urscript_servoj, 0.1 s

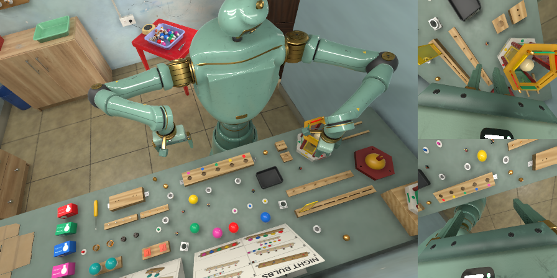R joints 132 76 -110 132 -114 117 -164, 337 -320 309, -1 0 -100, 0 -100 0, 110. L joints 100 55 -99 114 120 -100 -37, 440 249 202, 0 0 -100, -79 61 0, 26. Torso joints 337. Base. Camera 767 -185 1042, -51 0 -86, 19 98 -11
servoj([2.2973, 1.3328, -1.9207, 2.3050, -1.9818, 2.0402, -2.8676]) # right
rq_move(0) # right
servoj([1.7525, 0.9523, -1.7306, 1.9870, 2.0960, -1.7519, -0.6540]) # left
rq_move(195) # left
set_torso([0.337])
set_base([0.000, 0.000, 0.0000])

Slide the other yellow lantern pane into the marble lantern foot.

servoj([2.2969, 1.3336, -1.9207, 2.3044, -1.9809, 2.0394, -2.8682]) # right
servoj([1.7400, 0.8231, -1.7342, 1.8161, 2.0901, -1.7246, -0.5501]) # left
set_base([0.000, 0.000, -0.0001])
